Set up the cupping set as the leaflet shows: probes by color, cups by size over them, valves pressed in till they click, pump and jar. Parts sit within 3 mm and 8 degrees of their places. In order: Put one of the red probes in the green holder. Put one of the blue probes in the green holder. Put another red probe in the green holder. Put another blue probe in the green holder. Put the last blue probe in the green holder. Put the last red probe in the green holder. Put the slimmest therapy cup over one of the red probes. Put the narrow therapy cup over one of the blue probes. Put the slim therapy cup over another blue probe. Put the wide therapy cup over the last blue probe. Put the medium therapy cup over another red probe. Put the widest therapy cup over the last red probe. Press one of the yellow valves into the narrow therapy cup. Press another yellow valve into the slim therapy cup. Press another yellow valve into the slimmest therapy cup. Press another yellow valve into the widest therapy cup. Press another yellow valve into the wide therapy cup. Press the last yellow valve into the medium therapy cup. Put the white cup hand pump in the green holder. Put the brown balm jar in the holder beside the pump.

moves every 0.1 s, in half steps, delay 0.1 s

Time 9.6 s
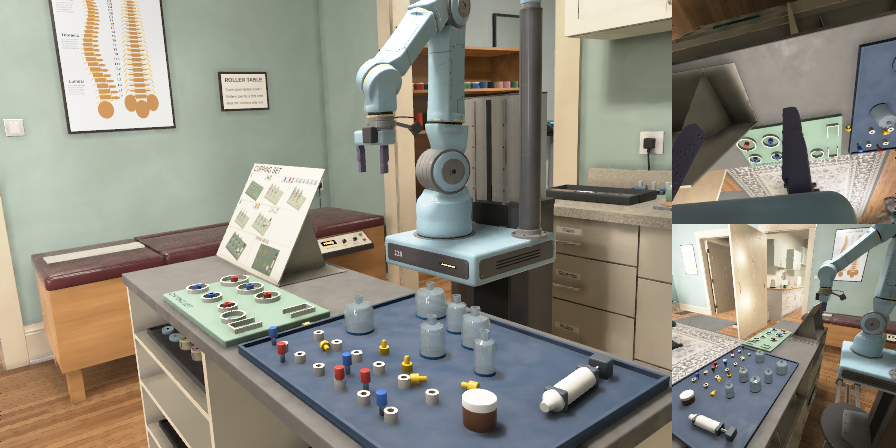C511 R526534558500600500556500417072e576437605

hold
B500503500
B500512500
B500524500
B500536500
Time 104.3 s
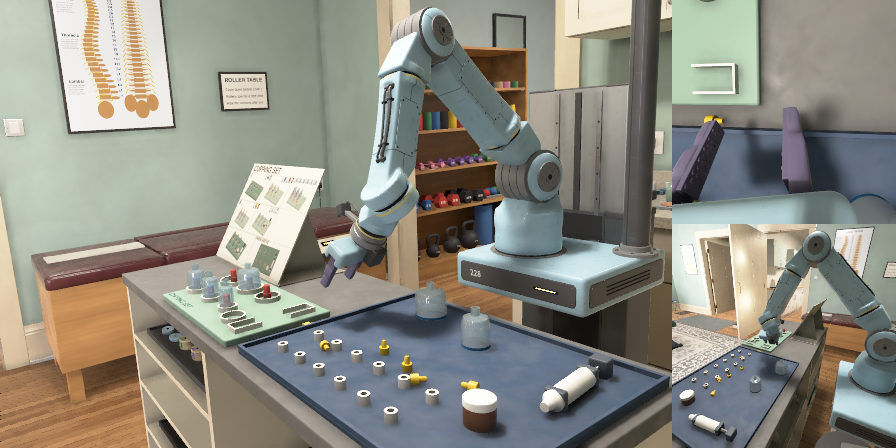C511 R506578500460582541572500570054e547467517

R592498422
R590498425
R590498423
R590498423
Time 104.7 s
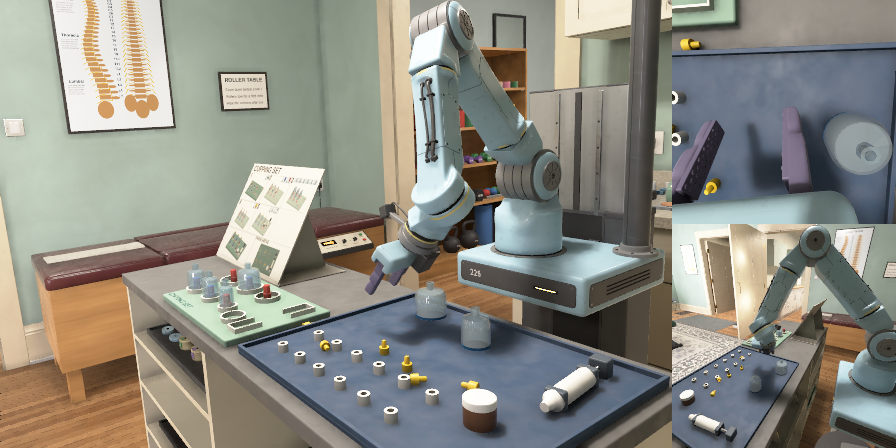C511 R523578485460582541572500570054e552467509

R591498420
R590496423e532516451
R592496422
R587498426
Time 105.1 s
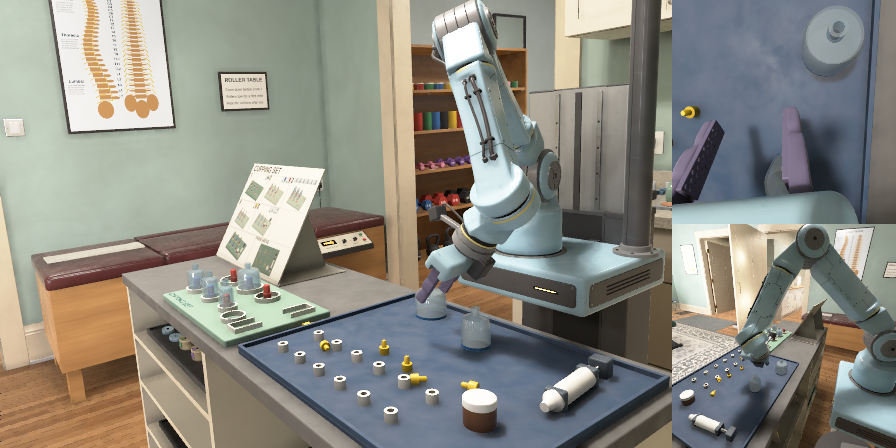C511 R543577467460582541572500569054e560470497

R578498432
R564498444
R546500460
R530500473
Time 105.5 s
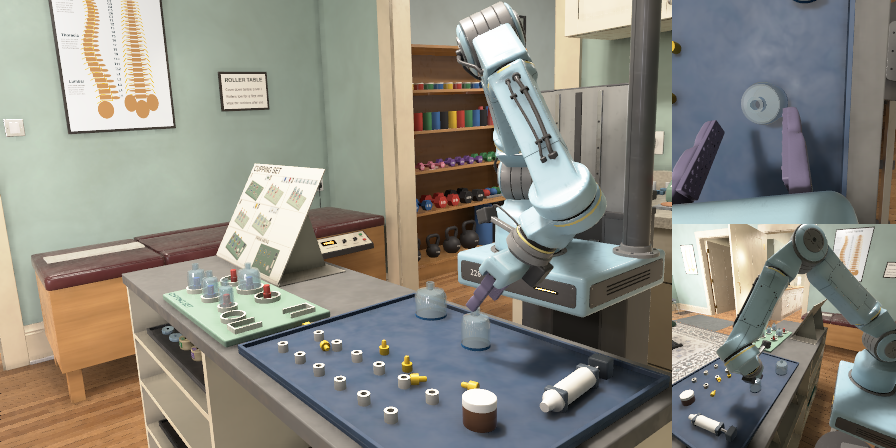C511 R559577453460582541572500569054e569474486

hold
hold
hold
R494514507
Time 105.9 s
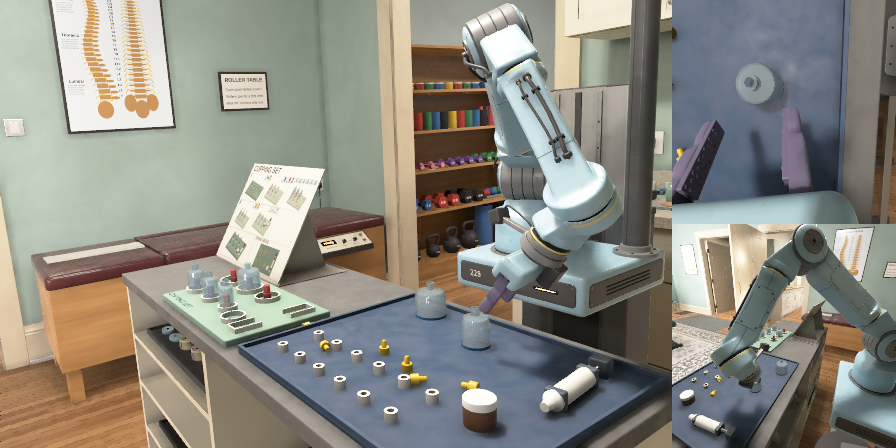C511 R561577451460582541572500569054e570475485

R486530512
R476546520
R472552522e467528494
R476546520
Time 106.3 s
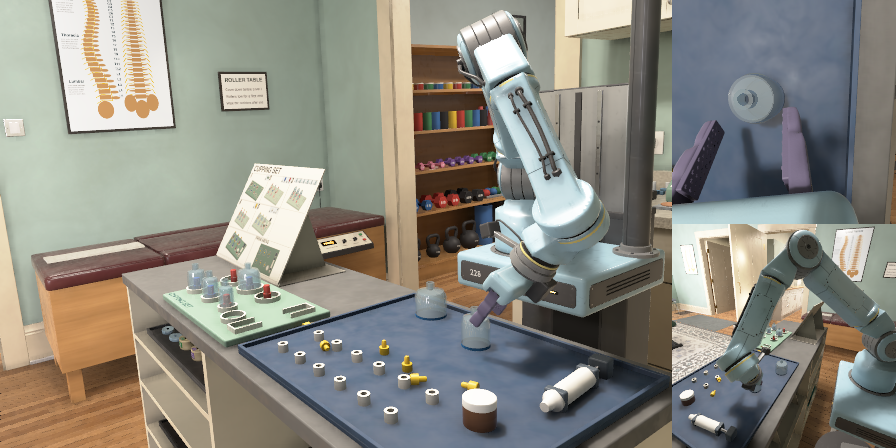C511 R557585455460582541572500569054e566479483

R483534516
R490518508
R494508502500500500489
R498502501
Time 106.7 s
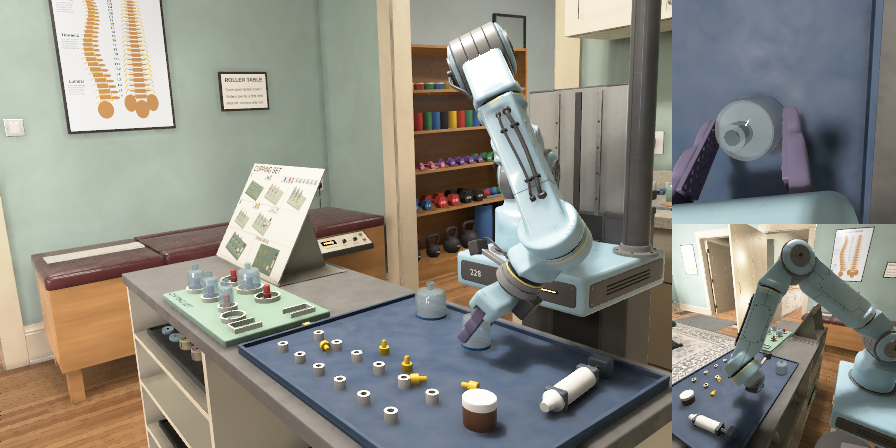C511 R554590457460582542572500569054e563482482

hold
R500500500500500500497
hold
hold
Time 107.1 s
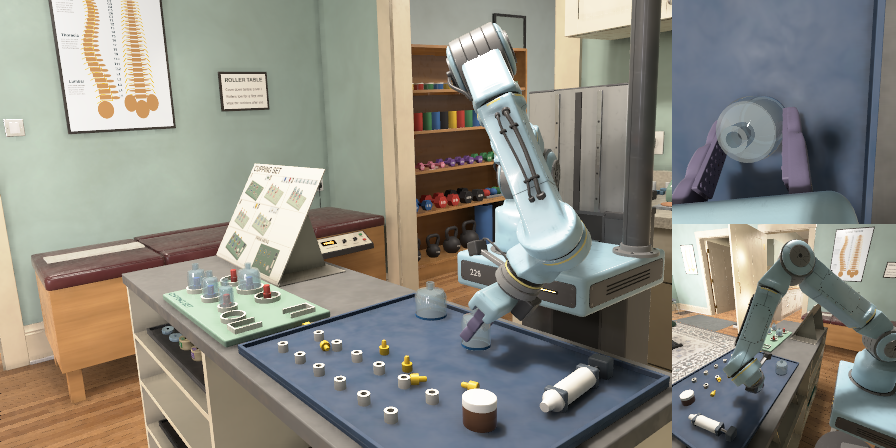C511 R554590457460582542572500569044e563482482

R498498501
R489488509
R473478519
R449478540
R425482556
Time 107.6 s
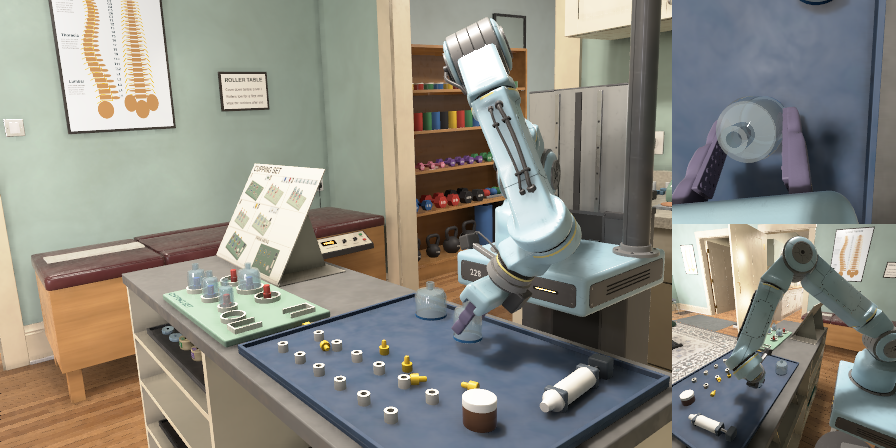C511 R550587460460582541572500570044e562480485

R411486568
R407488570e458478562
R405488570e458480562
R404486573
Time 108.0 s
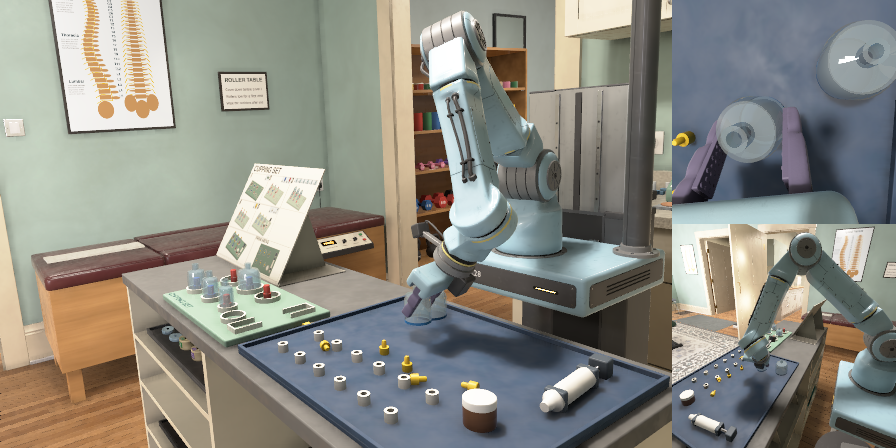C511 R528584477460582542572500569044e552473500

R406486572
R408488572
R405488570
R405486570
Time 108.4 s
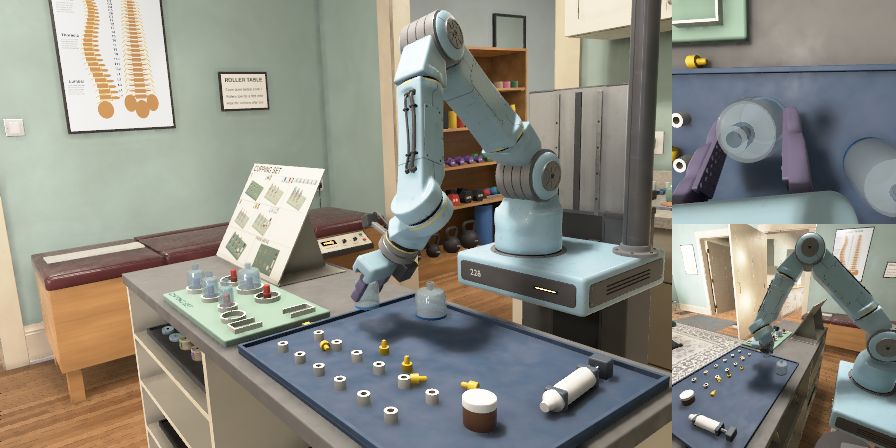C511 R510582491460582542572500569044e548471509

R404488571e468498560
R404488573
R406488572
R405486570
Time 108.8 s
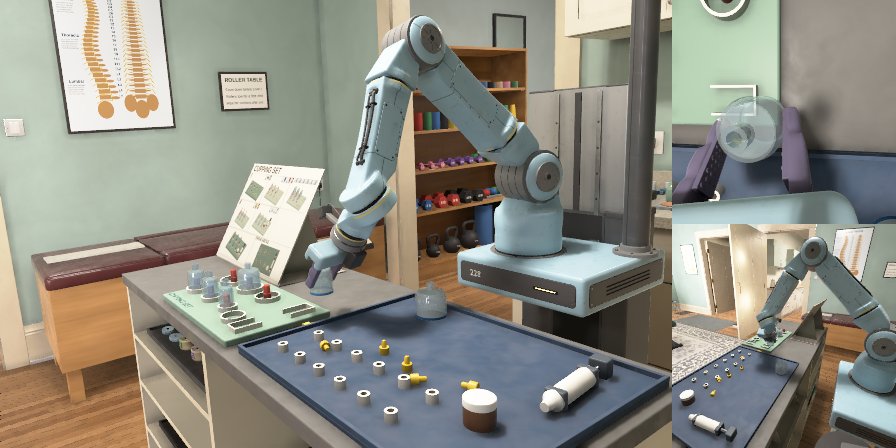C511 R489579507460582542572500569044e541471521

R405488570
R407492570498500501500
R419504561
R435520548e463532532
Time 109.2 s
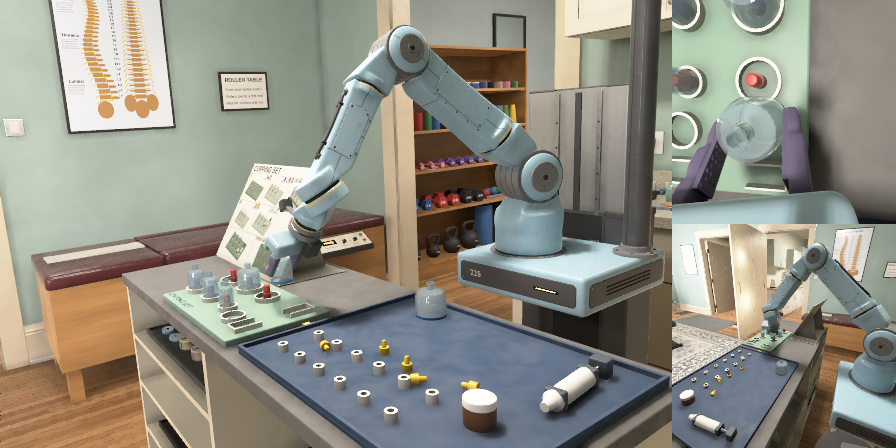C511 R469577523460582541572500569044e535473531

R465534525
R489538509
R499526498
hold
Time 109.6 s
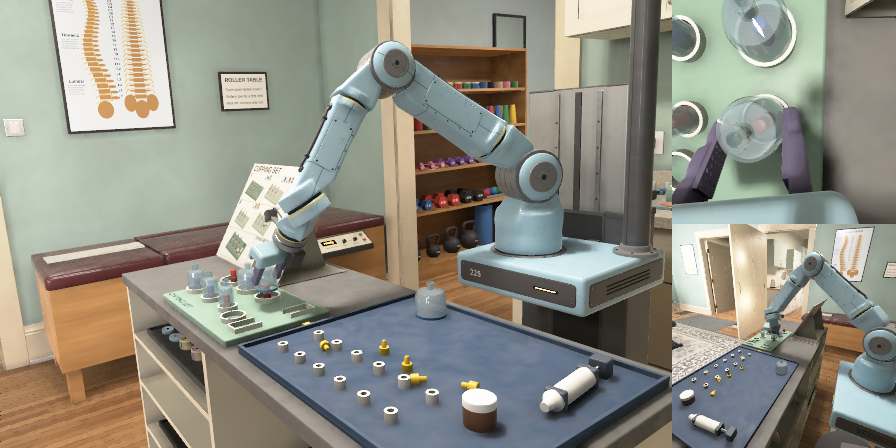C511 R463584528460582541572500569044e529479535

hold
R502500499
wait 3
R499502498
R500506496502500499500
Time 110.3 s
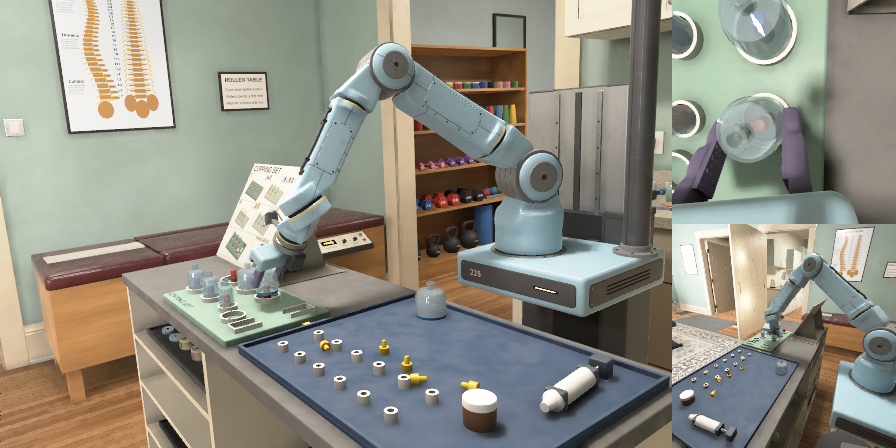C511 R463585528460582541572500569044e528480534

R501510497
R499510498
R500510500
R500512500
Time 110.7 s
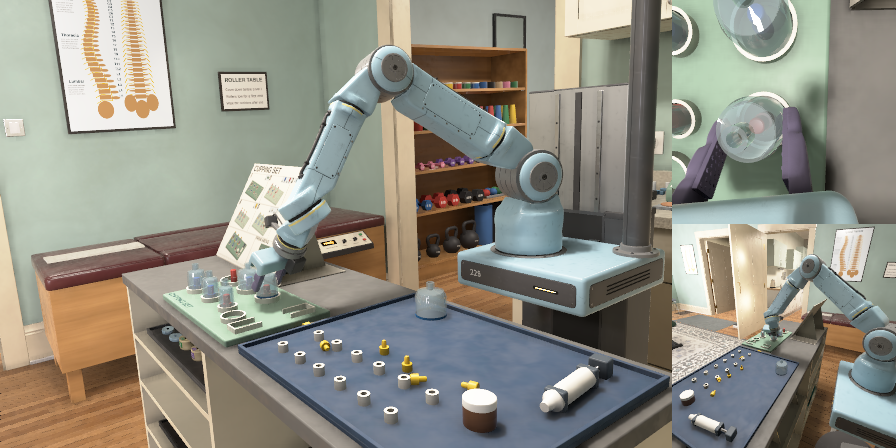C511 R463587527460582542572499569044e527482533

R500512500
hold
hold
R500502500500500500509
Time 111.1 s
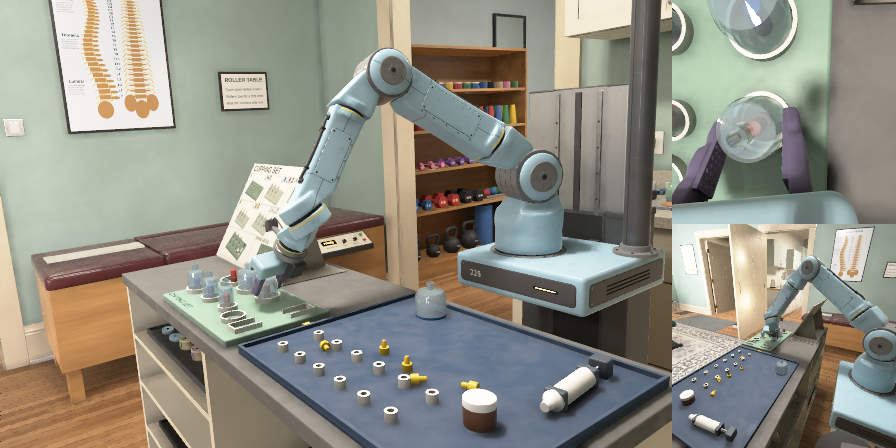C511 R463588527460582542572499569044e527483533

hold
hold
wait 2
R503498501
R503494503
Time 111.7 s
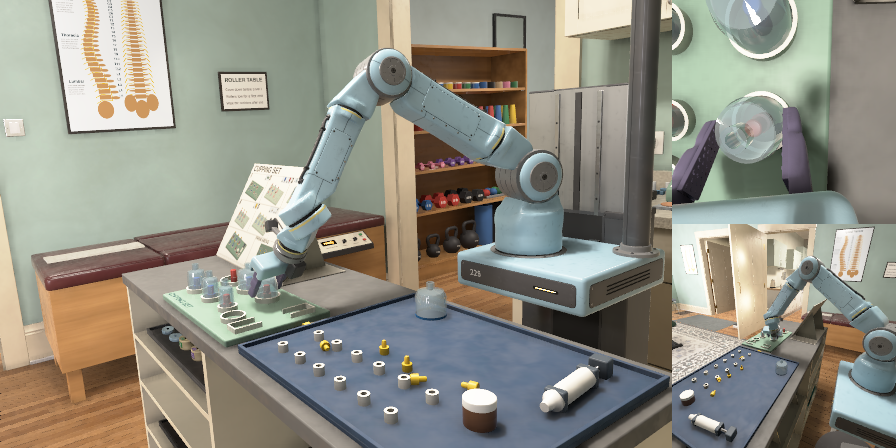C511 R463589527460582542572499569053e526483533

R503480503
R503464501
R520446490500506500500
R542436476499514498512
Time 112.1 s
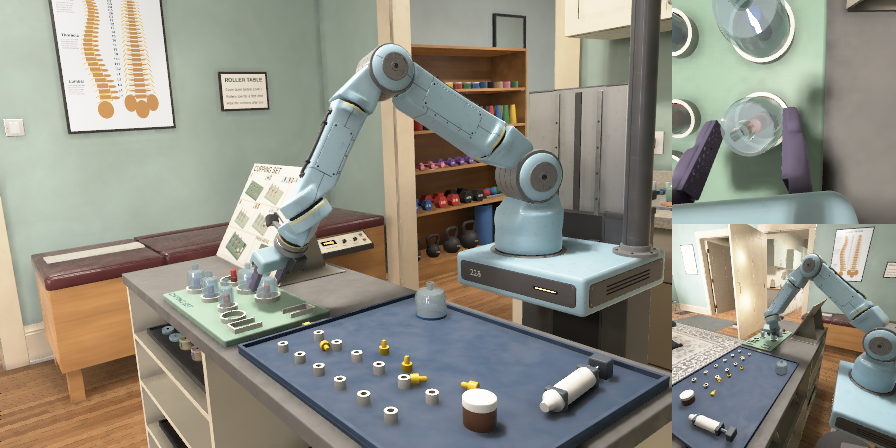C511 R463584528460582542572499569053e529480534

R569444463497520499500
R588464456497522499500
R598482450499522496500e535472475
R604494447499524496500e530480473
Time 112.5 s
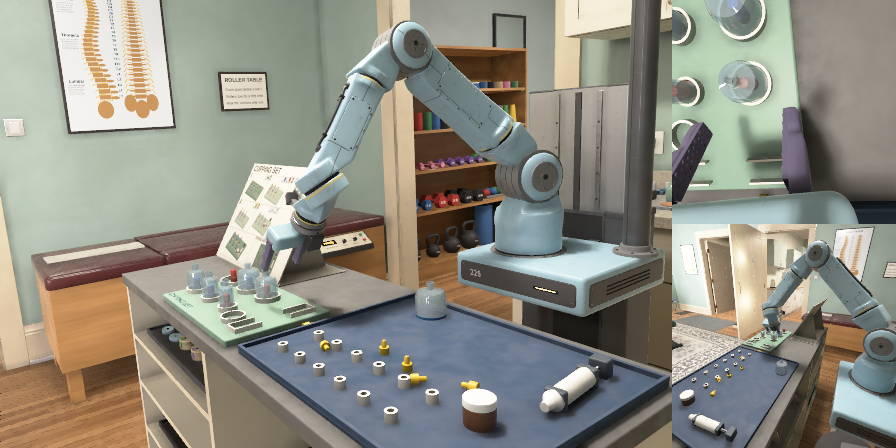C511 R480573519467583546581500558065e540469529

R603500450497524499500e529484469
R606502447497524499500
R606500447497524497500
R604502447499524496500
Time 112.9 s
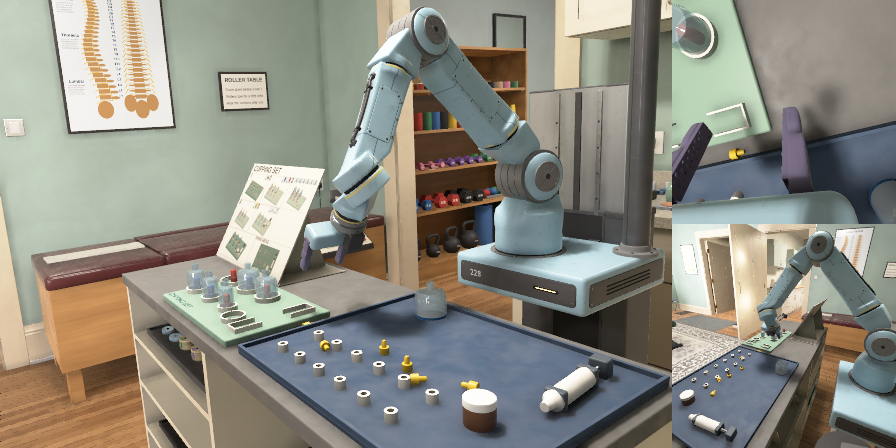C511 R499572509475584548589500545065e545466524

R602502448499524498500
R603502446497526499500
R601500446497524499500
R601500446497524499500e518500471
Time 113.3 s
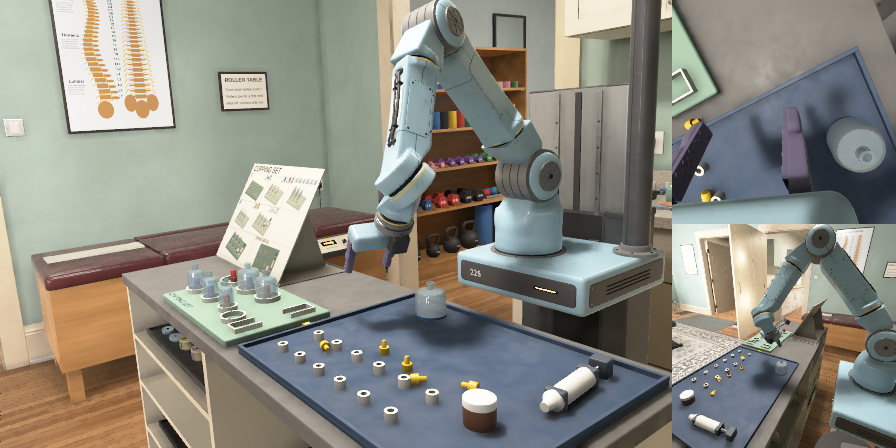C511 R521572497485585550596500528065e551464517

R595504451497522499500
R580508459497520499500
R562514466497516499500
R542518476497510499500
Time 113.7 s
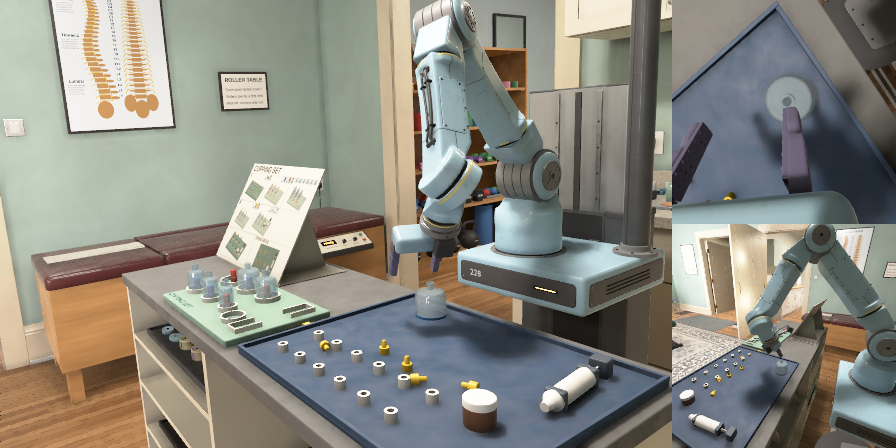C511 R541573486493586550599500512065e555464510

R523516488499506498500
hold
hold
hold
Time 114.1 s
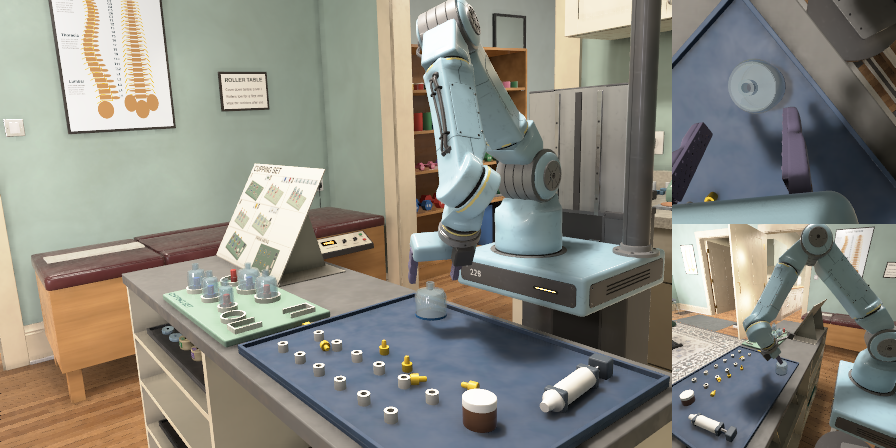C511 R548576483497587550600500507065e555466507

R499516509
R499534518
R497548525
R497554529
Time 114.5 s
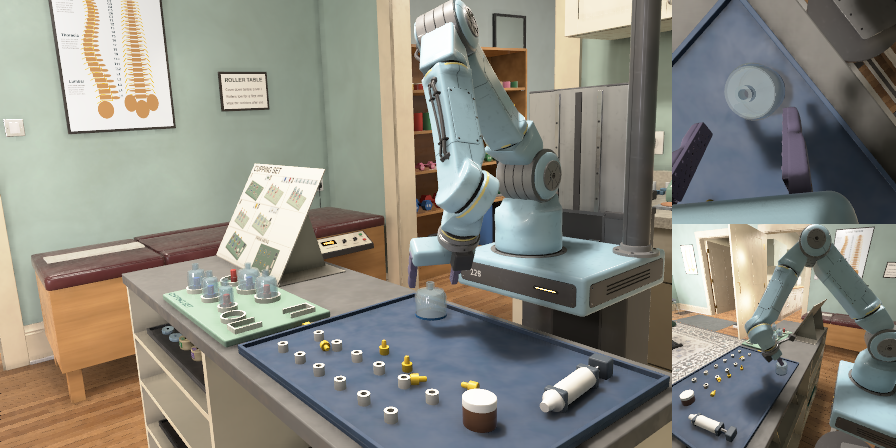C511 R547579485497587550600500507065e553468506

R498548527
R497536520
R498520512
R498508505500500500489
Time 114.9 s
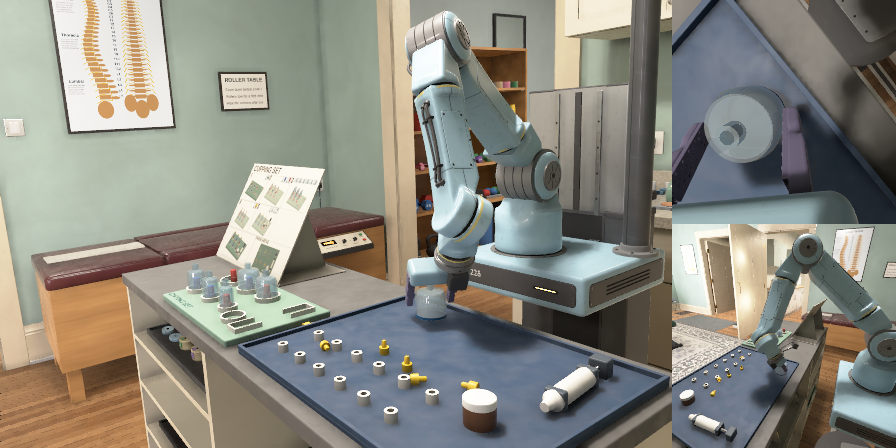C511 R547589490497587550600500507065e549473504

hold
hold
R500500500
R498498501
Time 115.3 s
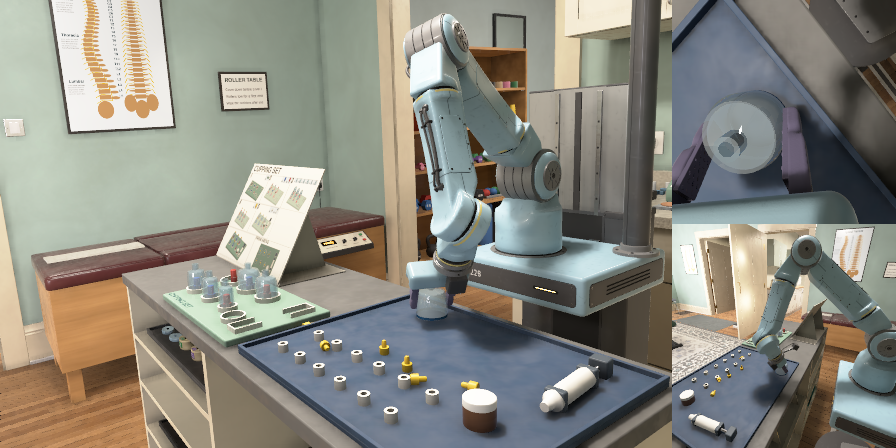C511 R547591491497587550600500507056e549474503

R491482506
R481464512
R463448526500498500500
R444438538e508456563
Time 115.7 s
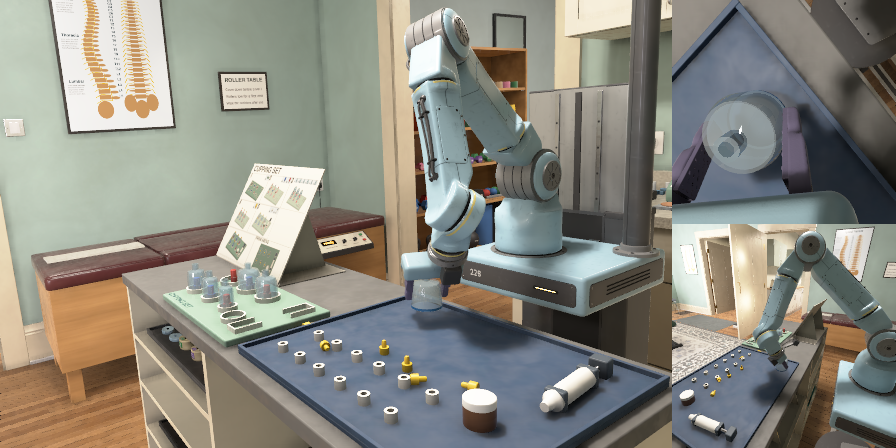C511 R544585493497587550600500507056e550471506

R429432548500494500500e509456570
R422434553500490500500e512460566
R415450556500486500500
R408470561500486500500
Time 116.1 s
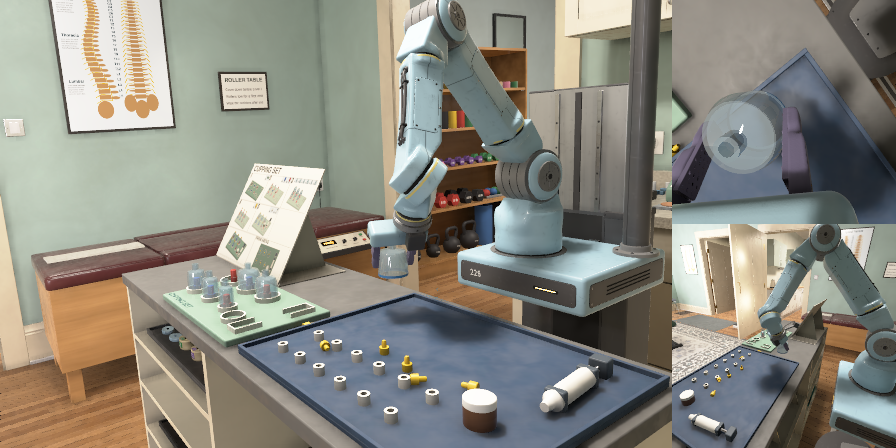C511 R528571504494587549599500513056e552462520

R405486564501484502500
R403494565501484502500
R403500565500484500500
R403502565500484500500
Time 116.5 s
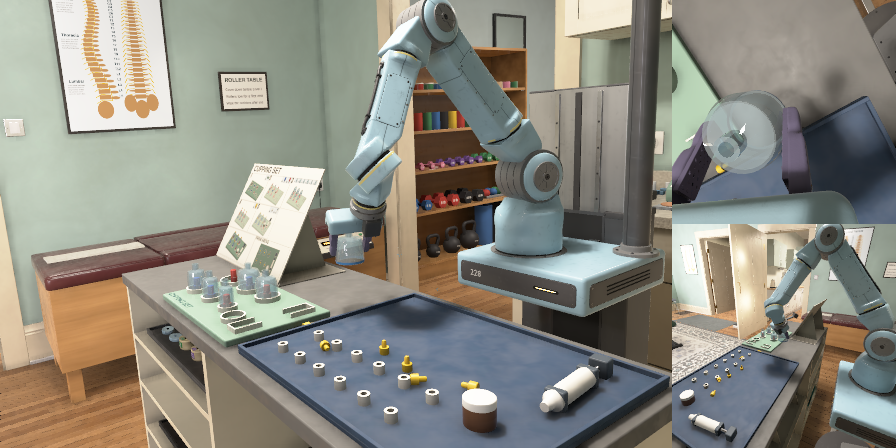C511 R505568520488587548597499526056e548461532

R402500563500484500500
R402500563498484501500e467518541
R403500565499484503500e466522544
R403500565501484502500
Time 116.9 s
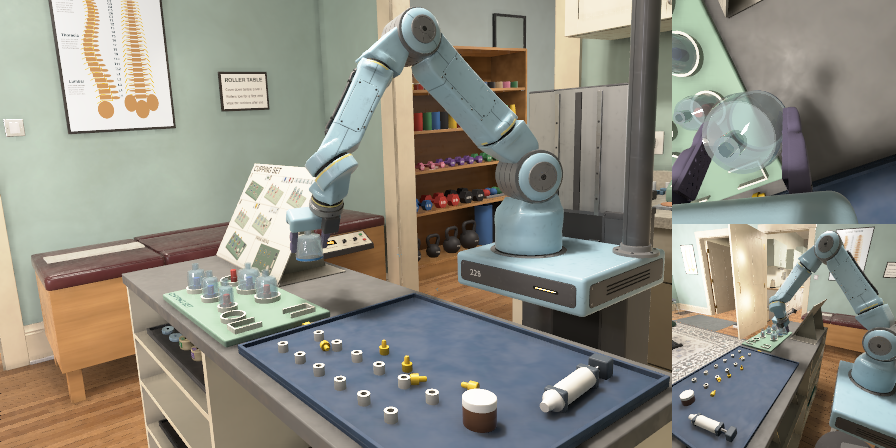C511 R484568534482587546593500537056e541465541

R401500564501484502500
R401502564498484501500
R401500564498484501500
R402504563500484500500
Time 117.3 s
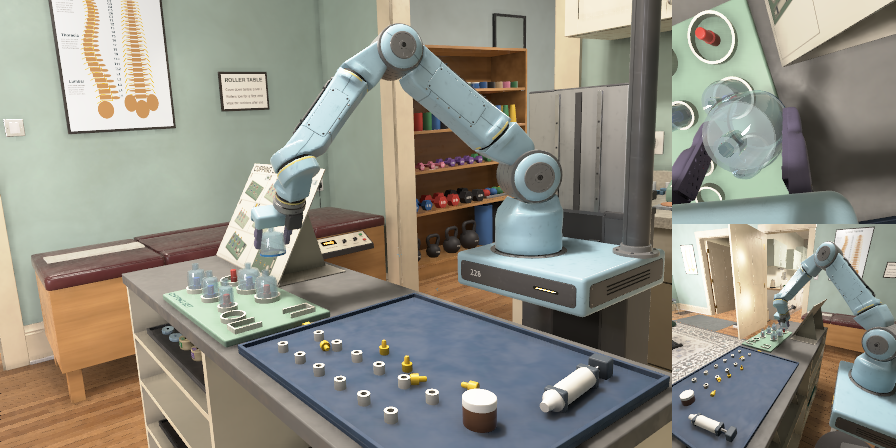C511 R465568547477587544589499546056e535469547

R404514560501484502500
R409526558501486502500
R430548545e454564531
R455564527498496501500
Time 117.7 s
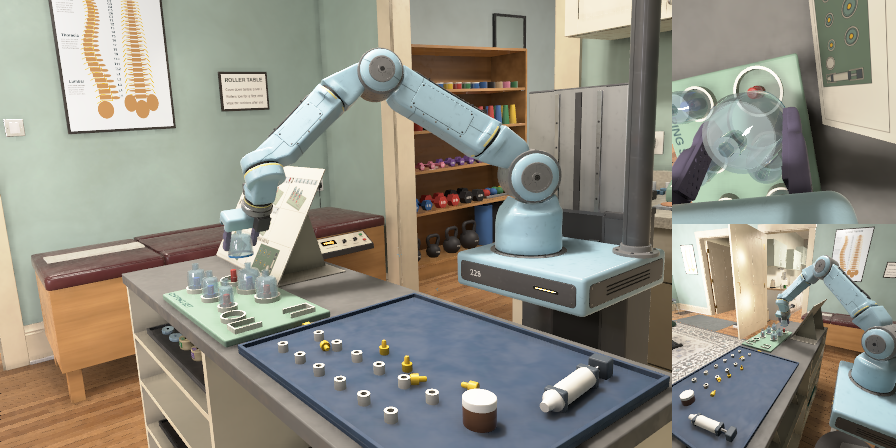C511 R444574562473586542583499555056e524484556

R478562511
R494546500
R500526496
hold
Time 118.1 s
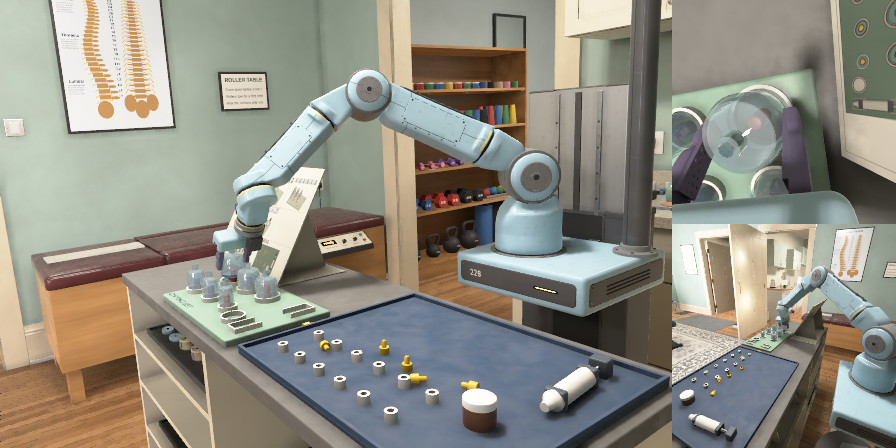C511 R441584563472587541583499556056e519491557

hold
R500500500
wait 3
R500504500
R499508503
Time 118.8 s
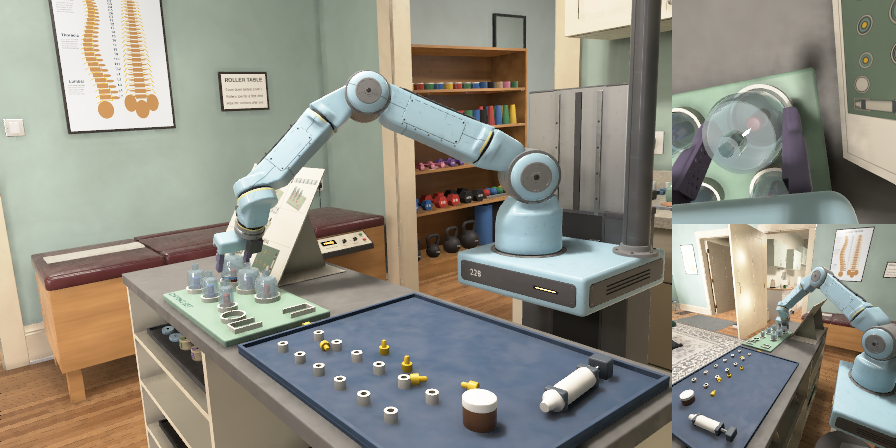C511 R441584563472587541583500556056e519491557

R499510503
R501510502
R500510500
R499512498
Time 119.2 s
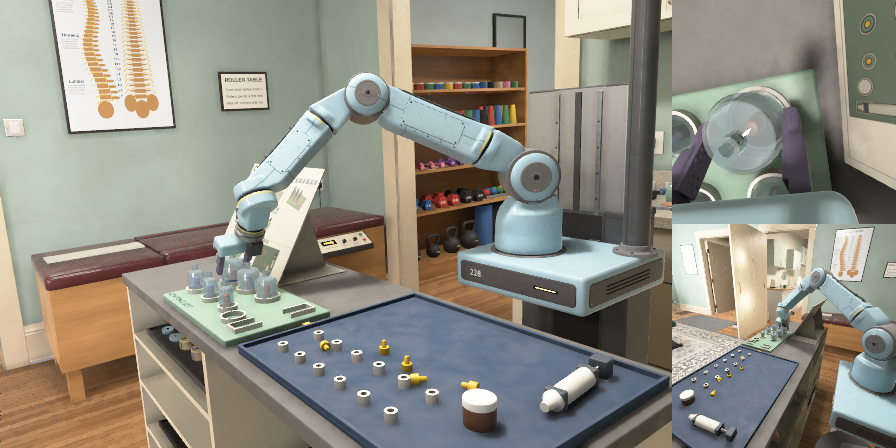C511 R441586564472587541583500556056e519492557

R499512498
R500508500
hold
R500502500502500499500
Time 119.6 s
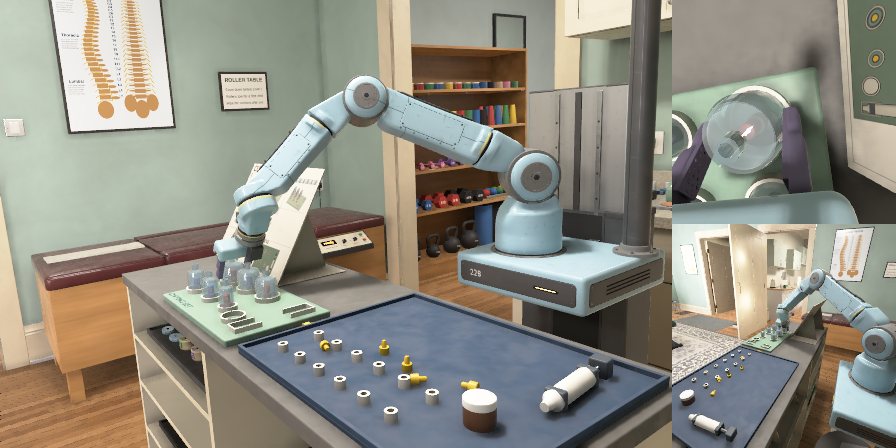C511 R441588563472587541583500556056e518493557

hold
R500502500500500500510
hold
hold
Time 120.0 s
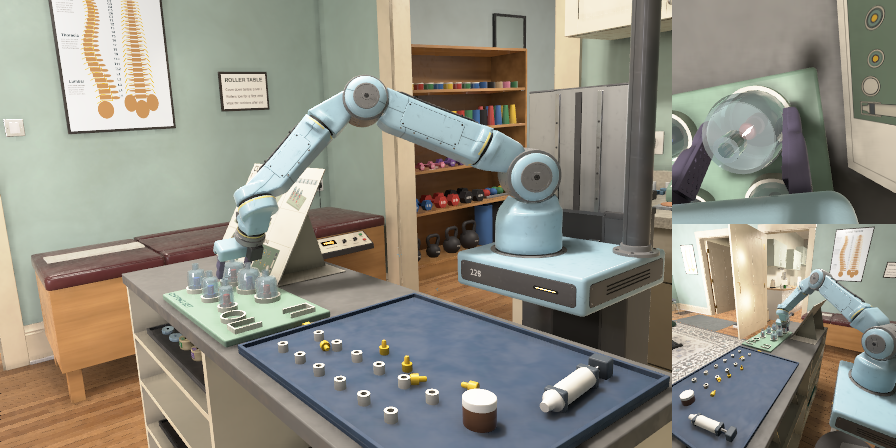C511 R441589563472586542583500556059e518493557

hold
hold
R503498501
R505494502
R505480502500502500500
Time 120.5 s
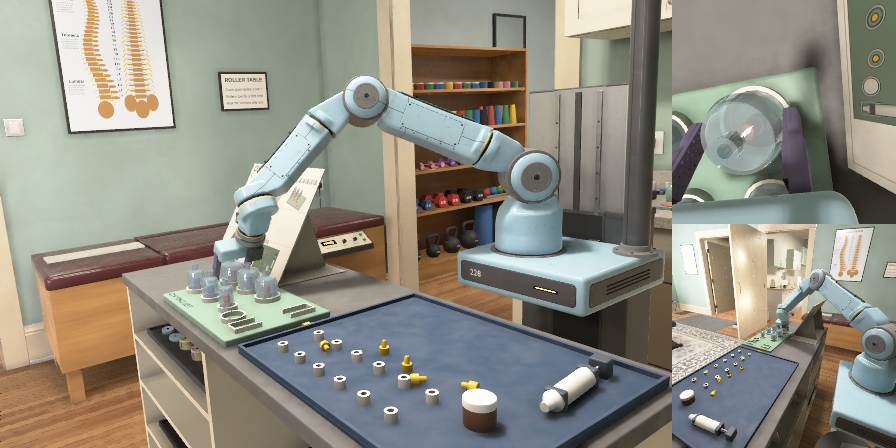C511 R441589563472587542583500556066e518493557

R504464499500504500500
R511448485500514500500
R524436464497528499460
R539436441495540498460
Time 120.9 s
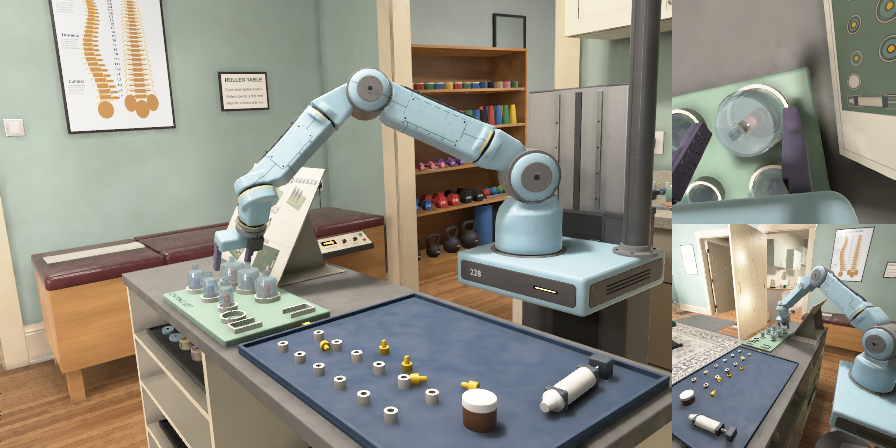C511 R443580562475587544587500550066e522487554

R552446425495546498460
R559466411497550497464e517482450
R565482405495550498500
R564494403495550498500
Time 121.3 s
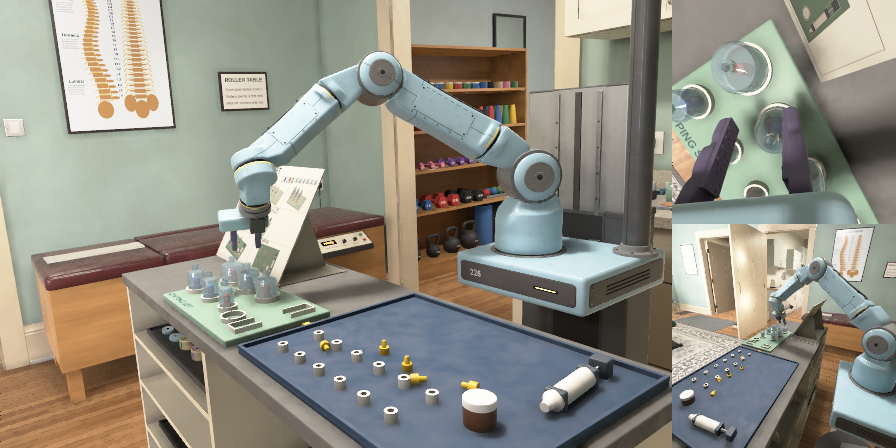C511 R453570547490588546598500522033e525482546

R566498402495550498500
R565502400496550500500
R566502402496550500500
R565502400494550500500
